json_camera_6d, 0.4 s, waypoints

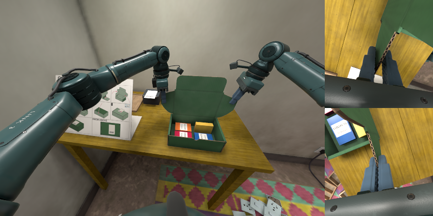R 321 -32 495, -25 73 63, 30 -56 77, 2. L 9 -41 546, 9 81 58, 1 59 -81, 13. Base. Camera 1232, 0 -81 -58
{"right": {"position": [0.321, -0.032, 0.495], "rotation": [-0.922, -0.380, 0.081, 0.299, -0.563, 0.770], "gripper": 0.002}, "left": {"position": [0.009, -0.041, 0.546], "rotation": [0.996, -0.080, -0.043, 0.013, 0.586, -0.810], "gripper": 0.013}, "base": [0.000, 0.000, 0.000]}

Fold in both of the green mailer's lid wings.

{"right": {"position": [0.308, -0.018, 0.476], "rotation": [-0.652, -0.637, 0.411, 0.738, -0.409, 0.538], "gripper": 0.000}, "left": {"position": [0.012, -0.022, 0.526], "rotation": [0.796, -0.587, 0.150, 0.514, 0.525, -0.678], "gripper": 0.012}, "base": [0.000, 0.000, 0.000]}
